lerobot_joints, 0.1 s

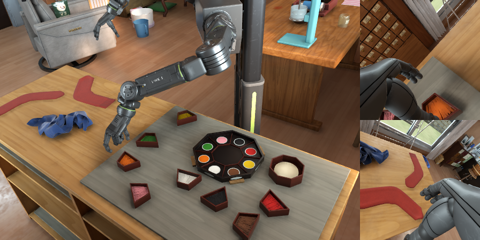R joints 123 26 -112 99 -98 67 -105, 566 -60 1135, 0 0 -100, 100 0 0, 81, tips 13 -10 103, 18 89 104, 3 90 105, -11 90 102, -24 88 86. L joints -50 104 30 94 61 -50 70, 513 532 959, 0 0 -100, -78 -62 0, 68, tips 13 1 104, 20 -79 105, 5 -79 105, -8 -34 56, -18 -33 50. Torso joints 741. Base. Camera 312 1418 1681, -3 -80 -59, -99 10 -9
{"right_j1.pos": 123.0, "right_j2.pos": 26.5, "right_j3.pos": -112.3, "right_j4.pos": 98.9, "right_j5.pos": -97.8, "right_j6.pos": 66.9, "right_j7.pos": -105.2, "right_grip.pos": 100, "right_thumb_x.pos": 12.5, "right_thumb_y.pos": -10.3, "right_thumb_z.pos": 103.3, "right_index_x.pos": 17.7, "right_index_y.pos": 89.0, "right_index_z.pos": 104.3, "right_middle_x.pos": 3.3, "right_middle_y.pos": 89.6, "right_middle_z.pos": 105.3, "right_ring_x.pos": -10.5, "right_ring_y.pos": 89.9, "right_ring_z.pos": 102.2, "right_little_x.pos": -23.7, "right_little_y.pos": 87.8, "right_little_z.pos": 85.8, "left_j1.pos": -49.6, "left_j2.pos": 103.8, "left_j3.pos": 29.7, "left_j4.pos": 93.7, "left_j5.pos": 60.8, "left_j6.pos": -49.7, "left_j7.pos": 69.6, "left_grip.pos": 84, "left_thumb_x.pos": 12.6, "left_thumb_y.pos": 0.8, "left_thumb_z.pos": 104.2, "left_index_x.pos": 19.7, "left_index_y.pos": -79.3, "left_index_z.pos": 105.4, "left_middle_x.pos": 5.2, "left_middle_y.pos": -79.4, "left_middle_z.pos": 105.2, "left_ring_x.pos": -8.4, "left_ring_y.pos": -33.7, "left_ring_z.pos": 55.5, "left_little_x.pos": -18.2, "left_little_y.pos": -33.2, "left_little_z.pos": 49.9, "t1.pos": 741.2, "forward.pos": 0.0, "left.pos": 0.0, "turn_left.pos": 0.0}

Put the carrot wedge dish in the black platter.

{"right_j1.pos": 123.0, "right_j2.pos": 26.4, "right_j3.pos": -112.2, "right_j4.pos": 98.9, "right_j5.pos": -97.8, "right_j6.pos": 67.0, "right_j7.pos": -105.2, "right_grip.pos": 100, "right_thumb_x.pos": 12.5, "right_thumb_y.pos": -10.3, "right_thumb_z.pos": 103.3, "right_index_x.pos": 17.8, "right_index_y.pos": 89.0, "right_index_z.pos": 104.3, "right_middle_x.pos": 3.3, "right_middle_y.pos": 89.6, "right_middle_z.pos": 105.3, "right_ring_x.pos": -10.6, "right_ring_y.pos": 89.9, "right_ring_z.pos": 102.2, "right_little_x.pos": -23.7, "right_little_y.pos": 87.8, "right_little_z.pos": 85.8, "left_j1.pos": -50.7, "left_j2.pos": 103.0, "left_j3.pos": 29.1, "left_j4.pos": 93.2, "left_j5.pos": 59.7, "left_j6.pos": -48.2, "left_j7.pos": 70.3, "left_grip.pos": 84, "left_thumb_x.pos": 12.7, "left_thumb_y.pos": 0.5, "left_thumb_z.pos": 104.2, "left_index_x.pos": 19.7, "left_index_y.pos": -79.4, "left_index_z.pos": 105.4, "left_middle_x.pos": 5.2, "left_middle_y.pos": -79.6, "left_middle_z.pos": 105.2, "left_ring_x.pos": -8.4, "left_ring_y.pos": -33.8, "left_ring_z.pos": 55.8, "left_little_x.pos": -18.1, "left_little_y.pos": -33.3, "left_little_z.pos": 49.9, "t1.pos": 741.2, "forward.pos": 0.0, "left.pos": 0.0, "turn_left.pos": 0.0}
